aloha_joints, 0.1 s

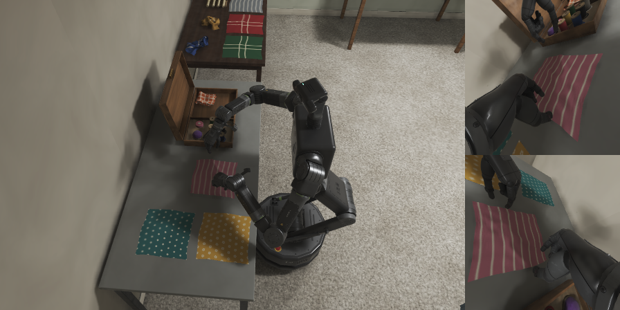R joints 65 39 -63 102 67 -66 6, 500 -93 921, 0 -1 -100, 64 77 0, 23, tips 15 20 124, 15 74 126, 6 43 74, -10 40 66, -21 39 59. L joints 28 36 -33 120 45 -71 7, 437 112 871, 8 -9 -99, -75 66 -12, 23, tips 15 -20 125, 15 -73 126, 7 -43 74, -10 -40 66, -21 -39 59. Torso joints 291. Base. Camera 286 1060 2336, 6 -62 -78, -100 -7 -2
[0.495, 0.636, -0.581, 2.094, 0.779, -1.243, 0.125, 0.24, 0.015, -0.020, 0.125, 0.015, -0.073, 0.126, 0.007, -0.043, 0.074, -0.010, -0.040, 0.066, -0.021, -0.039, 0.059, 1.135, 0.685, -1.094, 1.788, 1.167, -1.154, 0.109, 0.24, 0.015, 0.020, 0.124, 0.015, 0.074, 0.126, 0.006, 0.043, 0.074, -0.010, 0.040, 0.066, -0.021, 0.039, 0.059, 0.291, 0.000, 0.000, 0.000]

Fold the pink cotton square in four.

[0.564, 0.579, -0.605, 2.051, 0.721, -1.349, 0.212, 0.24, 0.015, -0.019, 0.125, 0.015, -0.074, 0.126, 0.007, -0.043, 0.074, -0.010, -0.040, 0.067, -0.021, -0.039, 0.059, 1.135, 0.686, -1.094, 1.787, 1.168, -1.154, 0.108, 0.24, 0.015, 0.020, 0.124, 0.015, 0.074, 0.126, 0.006, 0.043, 0.074, -0.010, 0.040, 0.066, -0.021, 0.039, 0.059, 0.291, 0.000, 0.000, 0.000]
